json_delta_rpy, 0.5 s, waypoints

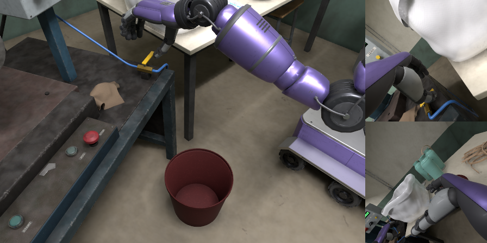R 618 -15 887, 36 91 -19, 92 -38 -11, 168, tips 26 -18 216, 37 182 218, 7 183 219, -22 184 213, -49 181 180. L 827 665 660, 40 20 -89, -91 -5 -42, 81, tips 30 -27 218, 36 -135 219, 7 -135 219, -22 -136 213, -48 -140 191. Camera 65 1195 1208, 50 -47 -73, -69 -73 0

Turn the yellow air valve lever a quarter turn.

{"right": {"position": {"x": 0.0, "y": 0.1, "z": -0.2}, "rotation": {"roll": 0.0, "pitch": -0.1, "yaw": 0.1}}, "left": {"position": {"x": 7.5, "y": 3.3, "z": 0.8}, "rotation": {"roll": 0.4, "pitch": -0.9, "yaw": 0.1}, "grip": 0.41, "thumb": {"thumb_x": -4.4, "thumb_y": -11.1, "thumb_z": -1.1}, "index": {"index_x": 0.0, "index_y": -0.3, "index_z": -0.7}, "middle": {"middle_x": 0.0, "middle_y": 0.1, "middle_z": 0.1}, "ring": {"ring_x": 0.0, "ring_y": 0.2, "ring_z": 0.0}, "little": {"little_x": 0.1, "little_y": 0.2, "little_z": 0.0}}}
